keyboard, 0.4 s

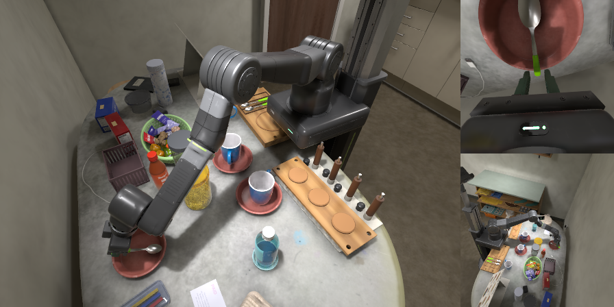R -353 688 301, -46 89 -4, 10 0 -100, 30. Base. Camera 748, -4 73 68, 100 5 0

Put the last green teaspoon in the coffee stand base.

> a12 f23
